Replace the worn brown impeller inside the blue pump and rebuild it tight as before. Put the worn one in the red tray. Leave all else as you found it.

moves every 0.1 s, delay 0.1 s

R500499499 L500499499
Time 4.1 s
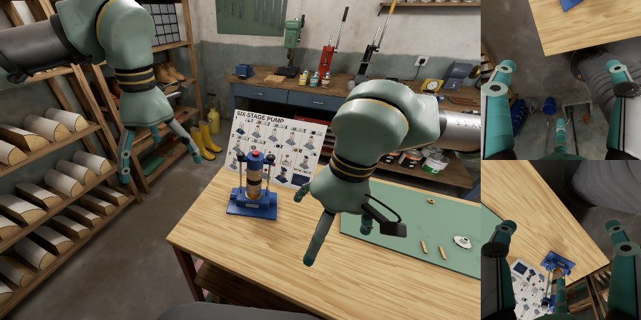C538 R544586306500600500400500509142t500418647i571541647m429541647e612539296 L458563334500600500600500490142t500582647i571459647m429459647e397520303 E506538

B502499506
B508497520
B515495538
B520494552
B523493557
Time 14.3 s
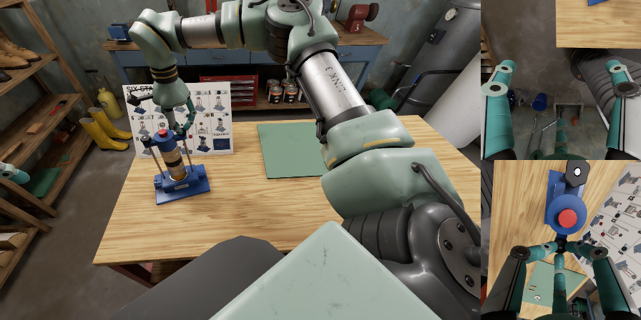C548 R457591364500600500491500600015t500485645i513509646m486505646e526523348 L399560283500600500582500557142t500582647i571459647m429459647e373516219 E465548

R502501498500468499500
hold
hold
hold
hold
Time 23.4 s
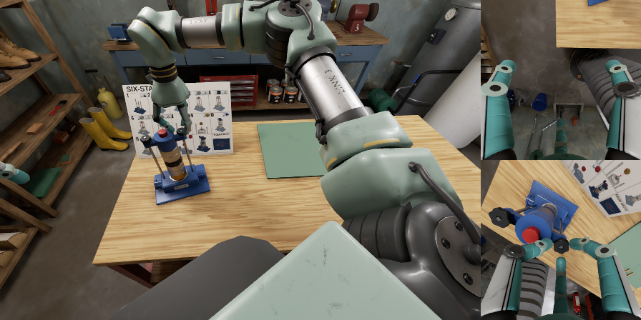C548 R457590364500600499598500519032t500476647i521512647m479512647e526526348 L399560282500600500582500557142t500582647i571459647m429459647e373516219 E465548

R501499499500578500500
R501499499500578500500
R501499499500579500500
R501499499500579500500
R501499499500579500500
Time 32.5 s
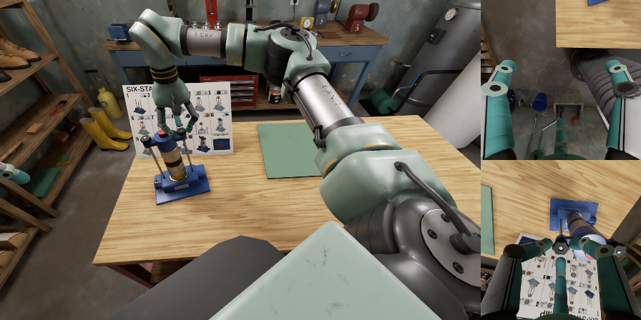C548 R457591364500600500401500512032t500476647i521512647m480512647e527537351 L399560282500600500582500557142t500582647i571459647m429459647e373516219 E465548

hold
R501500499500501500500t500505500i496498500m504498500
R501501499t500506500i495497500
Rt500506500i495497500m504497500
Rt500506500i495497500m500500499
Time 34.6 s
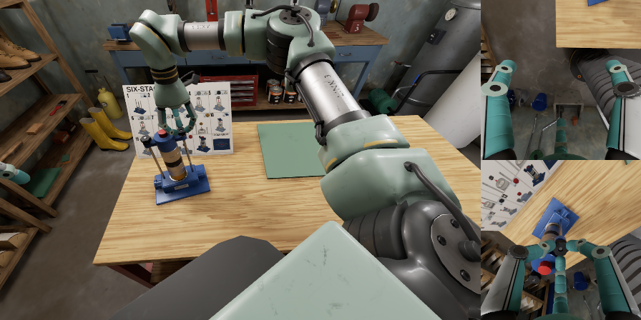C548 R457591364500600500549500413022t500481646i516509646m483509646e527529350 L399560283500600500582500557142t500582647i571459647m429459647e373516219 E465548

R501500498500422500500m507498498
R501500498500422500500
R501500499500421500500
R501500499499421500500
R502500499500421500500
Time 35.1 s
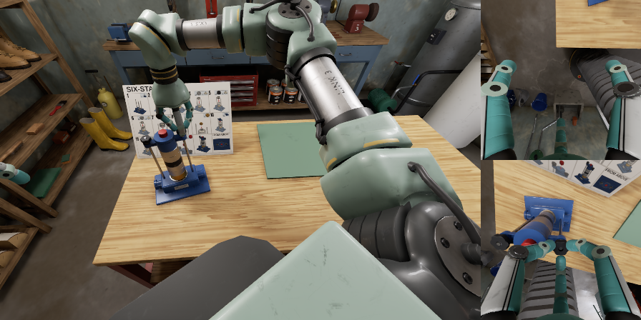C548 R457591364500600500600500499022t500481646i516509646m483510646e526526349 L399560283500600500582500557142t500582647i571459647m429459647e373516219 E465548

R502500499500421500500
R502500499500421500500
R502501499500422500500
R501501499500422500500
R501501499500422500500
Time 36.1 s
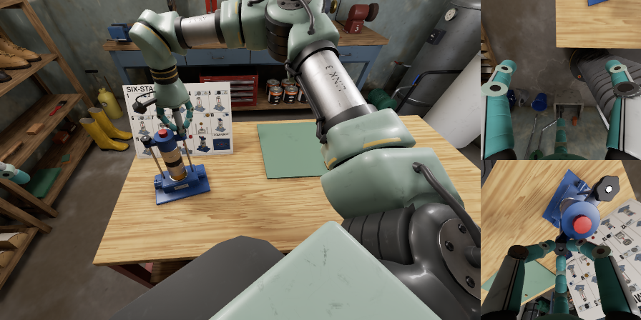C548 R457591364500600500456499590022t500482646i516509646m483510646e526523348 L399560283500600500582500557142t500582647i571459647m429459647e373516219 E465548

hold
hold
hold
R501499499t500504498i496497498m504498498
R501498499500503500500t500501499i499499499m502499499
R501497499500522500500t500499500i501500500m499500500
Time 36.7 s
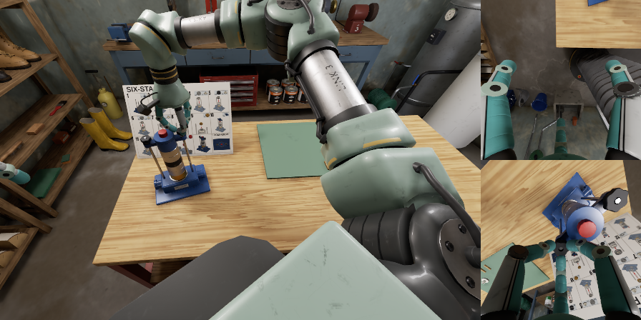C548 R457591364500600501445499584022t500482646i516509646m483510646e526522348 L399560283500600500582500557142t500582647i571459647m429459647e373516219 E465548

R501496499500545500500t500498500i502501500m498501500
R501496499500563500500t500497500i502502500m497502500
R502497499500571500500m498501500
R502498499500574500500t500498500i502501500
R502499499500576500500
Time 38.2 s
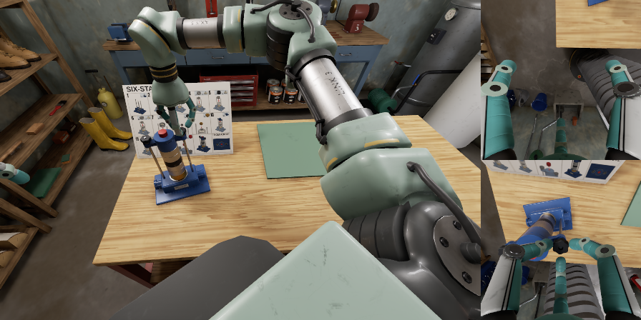C548 R457590364500600500590500456030t500477646i520512646m480511646e527527349 L399560282500600500582500557142t500582647i571459647m429459647e373516219 E465548

R501499499500576500500
R501499499500576500500
R501499499500576500500
R501499499500577500500
R501498499500577500500
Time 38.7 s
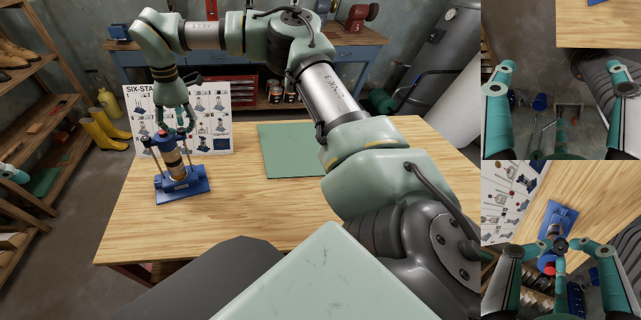C548 R457590364500600500509500400030t500477646i520512646m480511646e527530350 L399560283500600500582500557142t500582647i571459647m429459647e373516219 E465548

R501499499500577500500
R501500499500576500500
R501501499500572500500
R501501499500553500500
R501500499500531500500
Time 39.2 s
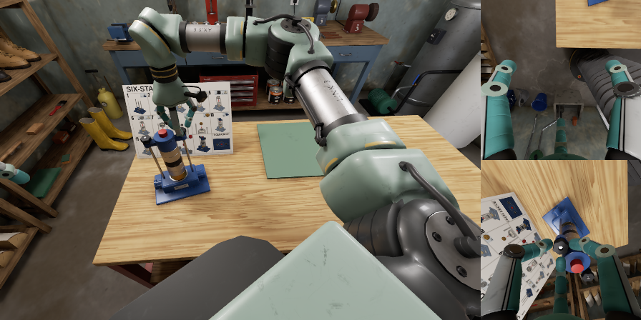C548 R457590364500600500419500441030t500477646i520512646m480511646e527534351 L399560283500600500582500557142t500582647i571459647m429459647e373516219 E465548

R501499499500514500500
hold
hold
hold
R502500499t500503500i497498500m503499500
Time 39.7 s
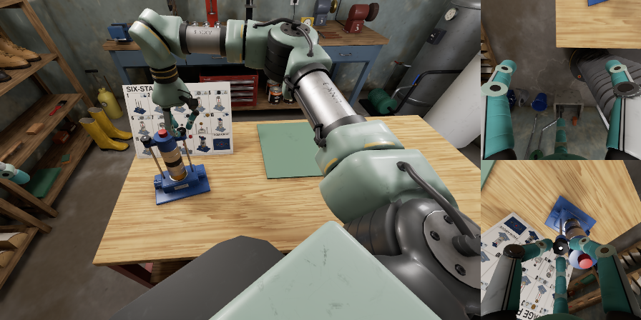C548 R457591364500600500406500465030t500477646i520512646m480511646e527535351 L399560283500600500582500557142t500582647i571459647m429459647e373516219 E465548

R502501499t500504500i496498500m503498500
Rt500504500i496498500m503498500
Rt500499500i496498500m501499500
Rt500501500i499499500
R501500499500496500500t500507497i492495496m508495496
R501500499500476500500t500513495i485491492m516491492
R501500499500453500500t500515493i482490490m519489490
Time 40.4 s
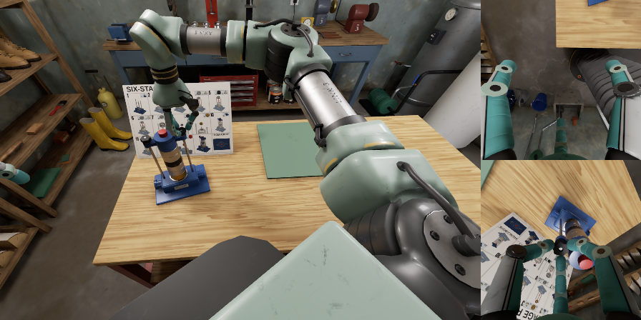C548 R457591364500600500406500465024t500480646i517510647m482510646e527535351 L399560283500600500582500557142t500582647i571459647m429459647e373516219 E465548

R501500499500435500500t500509496i489493494m512494494
R501501499500426500500t500504499i496496498m506498498
R502502499500422500500
R502502499500421500500t500501500i496497498m506498498
R502502499500420500500t500502499i495496497m507498497
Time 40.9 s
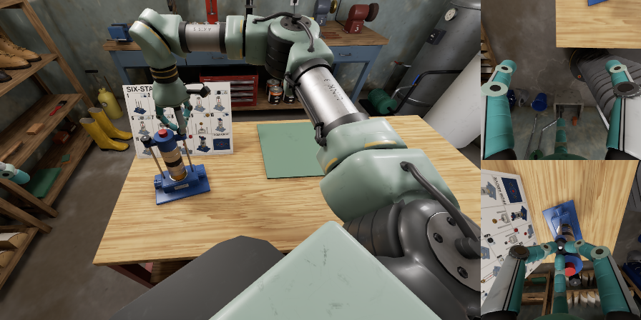C548 R457591364499600500458500409015t500485644i513508645m485507645e527532351 L399560283500600500582500557142t500582647i571459647m429459647e373516219 E465548

R502502499500420500500t500503498i493496496m508497496
R501502499500420500500t500504498i492495495m509496495
R501502499500420500500t500505498i491495495m511496495
R501502499500420500500
R501502499500420500500t500507497i489494494m512495494
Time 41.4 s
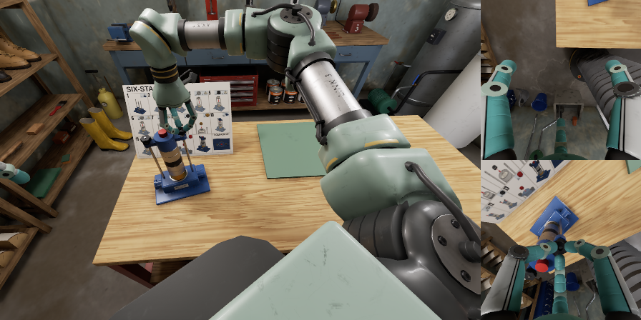C548 R457591364500600500559500419015t500485644i513508645m485507645e527528350 L399560283500600500582500557142t500582647i571459647m429459647e373516219 E465548

R501502499500420499500i488493493m513494493
R501502499500420499500t500508496i487492492m514493492
R501502499500420500500t500509496i486492492m515493492
R501502499500420500500i485491491m516492491
R501502498500420500500t500510495i484491490m517492490
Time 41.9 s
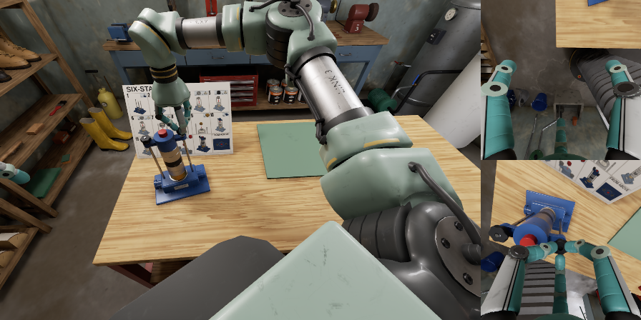C548 R457591364500600500599500513015t500485644i513508645m485507645e526526349 L399560283500600500582500557142t500582647i571459647m429459647e373516219 E465548

R501502498500420500500
R501502498500419500500
R501502498500419500500
R501502498500420499500
R501502498500424499500
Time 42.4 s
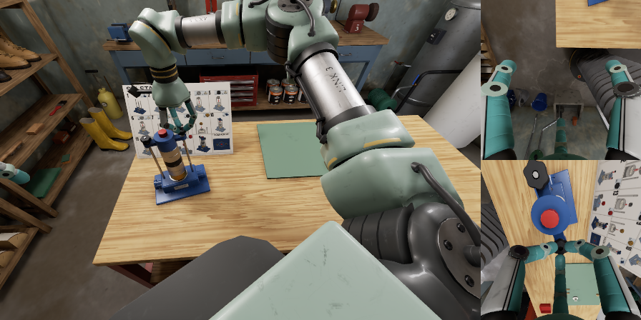C548 R457590364500600500536500593015t500485644i514508645m485507645e526523348 L399560283500600500582500557142t500582647i571459647m429459647e373516219 E465548

R502503498500444499500
R502503499500467500500
R502503499500485500500
hold
hold
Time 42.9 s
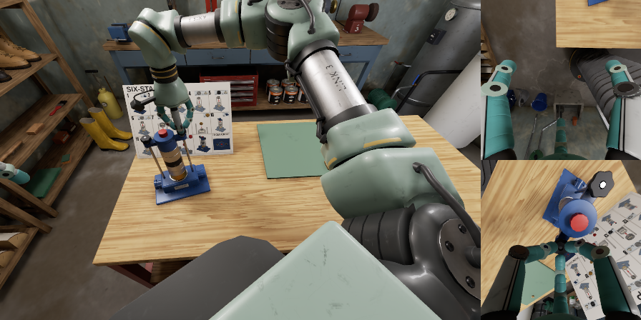C548 R457590364500600501468499595015t500485644i514508645m485507645e526522348 L399560283500600500582500557142t500582647i571459647m429459647e373516219 E465548

hold
R502502499
R502501499t500505498i490494494m511495494
R502500499t500495501i501500499m501501499
R502500499500503500500t500489502i508505501m493505501
R502500498500520500500t500487503i510506502m491506502
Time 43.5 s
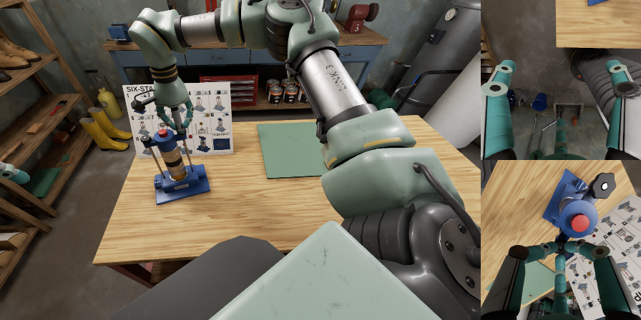C548 R457590364500600501467499594015t500485644i514508645m485507645e526522348 L399560283500600500582500557142t500582647i571459647m429459647e373516219 E465548

R502499498500541500500t500487503m490507502
R501498499500557500500t500495501m495503501
R501498499500561500500t500500501i501501500m499501500
R501502499500547500500t500502500
R501506499500528500500
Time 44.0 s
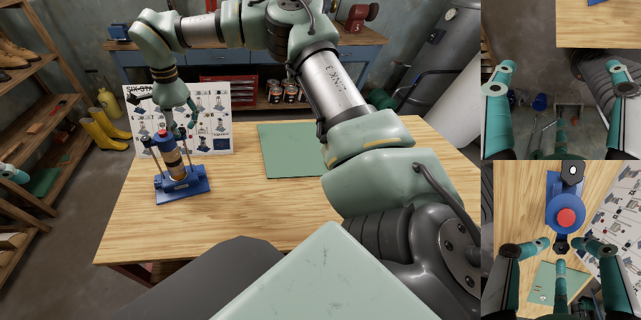C548 R457591364500600500516500599039t500472647i523514646m476514646e526523348 L399560283500600500582500557142t500582647i571459647m429459647e373516219 E465548

R502506499
hold
hold
hold
hold
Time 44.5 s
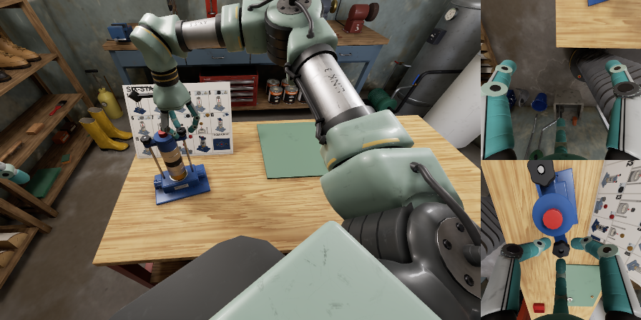C548 R458593364500600500540500592038t500473647i523514646m476514646e526524348 L399560283500600500582500557142t500582647i571459647m429459647e373516219 E465548

R501499499t500505500i497498500m503498500
Rm504498500
Rt500505500i497498500
Rt500505500i497498500m504498500
Rt500505500i497498500m504498500
Rt500501499i497498500m504498500
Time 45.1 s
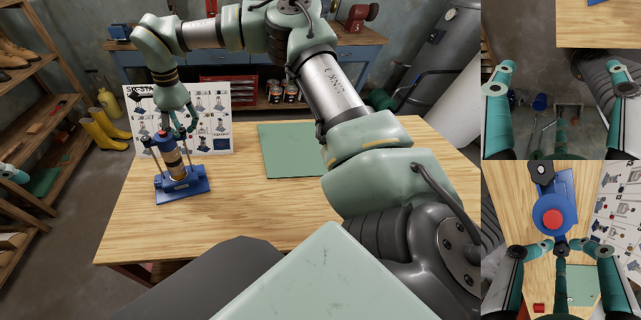C548 R458593364500600500539500592027t500480647i519511646m481511646e526525348 L399560283500600500582500557142t500582647i571459647m429459647e373516219 E465548

Rt500500499i501500500m504498500
Rt500507497i493496497m507496497
Rt500514495i485492493m513492493
Rt500514495i485492493
hold
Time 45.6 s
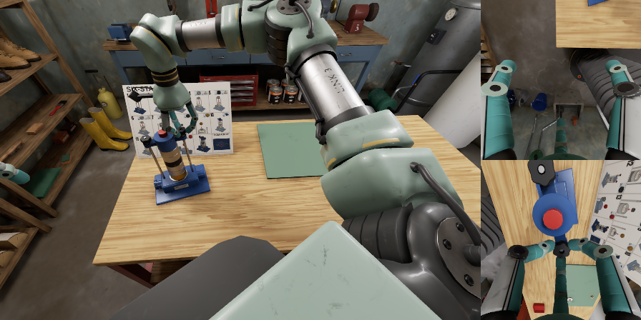C548 R458593364500600500539500592023t500482646i518511646m484509646e526525348 L399560283500600500582500557142t500582647i571459647m429459647e373516219 E465548

Rt500512495i486491493
Rm513493493
hold
hold
hold
R501499500500497500500
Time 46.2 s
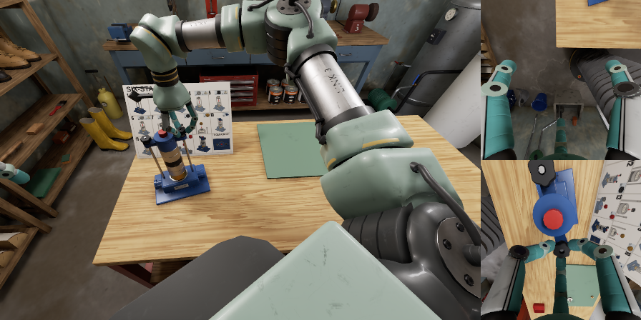C548 R458593364500600500539500592023t500482647i518511646m484509646e526525348 L399560283500600500582500557142t500582647i571459647m429459647e373516219 E465548

R501498500500481500500
R501498499500465500500
R501498499500466500500t500513494i484490491m514492492
R501498499t500515493i482489490m516491491
R501498499500490500500t500517492i481487489m518490490
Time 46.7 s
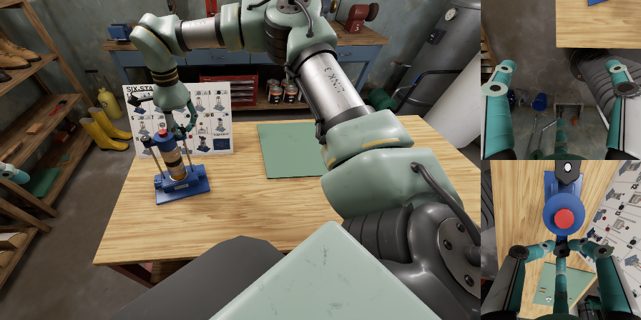C548 R458593364501600500511500599022t500482647i518511646m484509646e526524348 L399560283500600500582500557142t500582647i571459647m429459647e373516219 E465548

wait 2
Rt500516492
hold
R501498499
R501497499
R501496499
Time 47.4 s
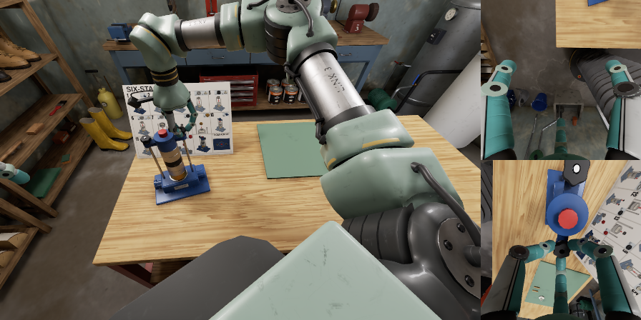C548 R458592364501600500506500600022t500482647i518510646m484509646e526524348 L399560283500600500582500557142t500582647i571459647m429459647e373516219 E465548

R501494499
R501489499
R501483499500501501500
R502475499500505501500
R504469500500510500500
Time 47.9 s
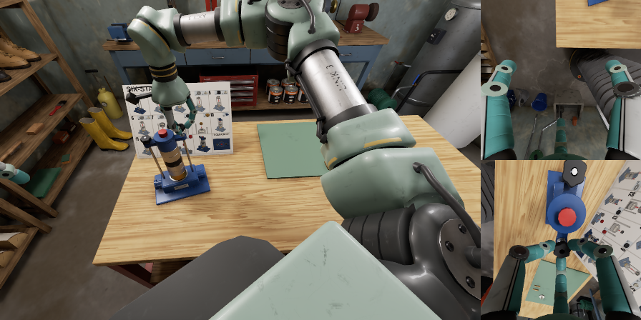C548 R457589364500600500506500600022t500482647i518510646m484509646e526522347 L399560283500600500582500557142t500582647i571459647m429459647e373516219 E465548

R511471501500513500500
R518478502500515500500
R528494503500519500500
R537509506500524500500
R548525508500532500500
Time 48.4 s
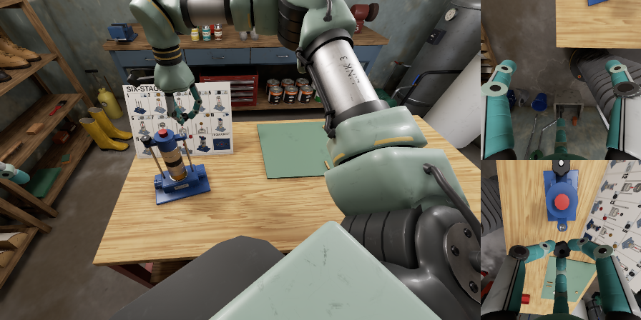C548 R463581365500600500525500597022t500482646i518510646m484510646e531517347 L399560283500600500582500557142t500582647i571459647m429459647e373516219 E465548

R557535509500540500500
R563542510500548500500
R566545510500554500500
R568547510500558500500
R569547510500560500500
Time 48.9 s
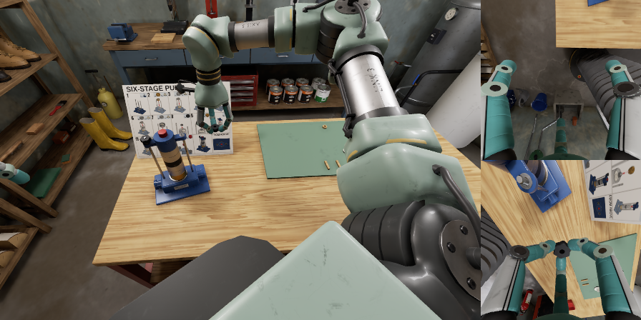C548 R485596369500600500575500566022t500482646i518510646m484510646e550525350 L399560283500600500582500557142t500582647i571459647m429459647e373516219 E465548

R569547510500561499500
R568547510500561499500
R568547510500560499500
R568546509500559500500
R565544509500555500500
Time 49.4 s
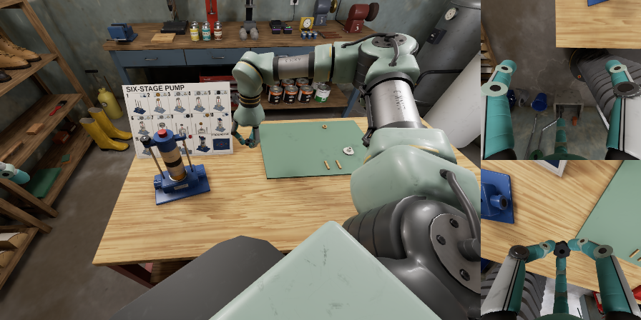C548 R512615374500600499600499491022t500482646i518510646m484510646e573539348 L399560283500600500582500557142t500582647i571459647m429459647e373516219 E465548

R561543508501550500500t501516492i480487488
R553542507501543499500
R544543506501537499500
R531546504500532500500
R521548502500527500500
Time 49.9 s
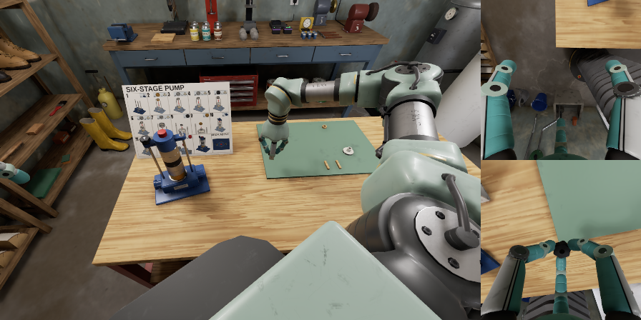C548 R533633377500600499575500434022t500482646i518510646m484510646e589550342 L399559283500600500582500557142t500582647i571459647m429459647e372516219 E465548

R511546500500520500500
R505540499501513500500
R502531499
R501521498
R500512498
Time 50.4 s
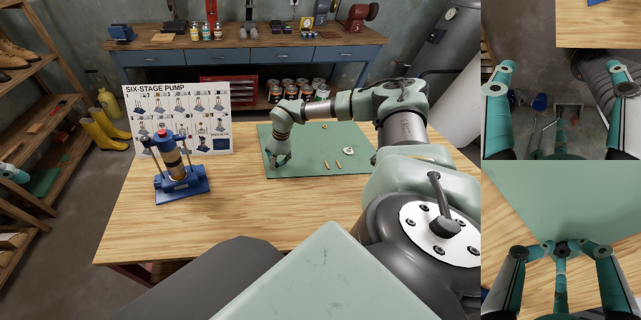C548 R537649378500600499558500419022t500482646i518510646m484510646e589557342 L399560283500600500582500557142t500582647i571459647m429459647e373516219 E465548

R500505498500500500500
R500501499
hold
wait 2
Rt501508497i490493495m509495496
Rt500499500i499500500m501500500
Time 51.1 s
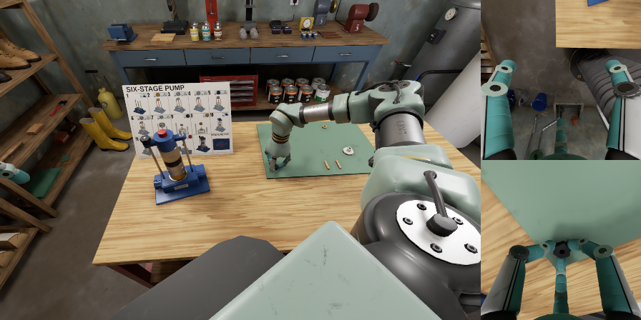C548 R537652378500600499558500419022t500482646i518511646m484510646e588559343 L399560283500600500582500557142t500582647i571459647m429459647e373516219 E465548

Rt500498500i501501500m499501500
R500499499t500497500i502501500m498501500
Rt500497500i503501500m497501500
Rt500493500i505503500m495503500
Ri504502500m495502500
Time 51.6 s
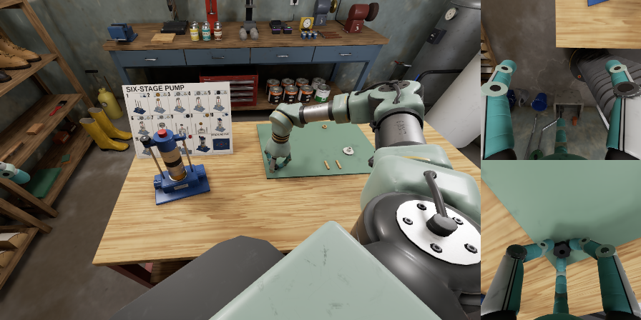C548 R537652378500600499558499419030t500478647i521512646m481511646e588559342 L399560283500600500582500557142t500582647i571459647m429459647e373516219 E465548

Ri501501500
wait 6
R499498498
hold
hold
hold
R499485499t500498500i502501500m498501500
R499471499500501500500
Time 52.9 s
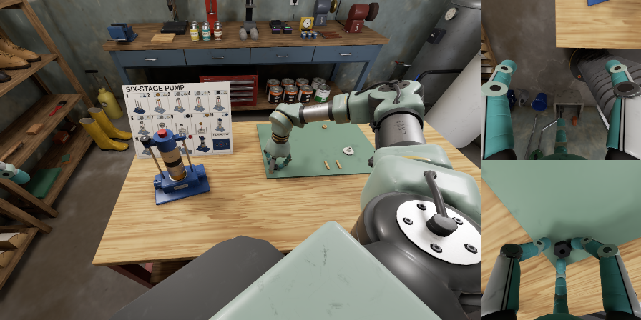C548 R537652378500600499558500419038t500473647i523514646m477513646e588559342 L399560283500600500582500557142t500582647i571459647m429459647e372516219 E465548

R499456498500504500500
R498447498500507500500
R495443497500509500500e506478498
R492443497500510500500e501478499
R487446495500511500500
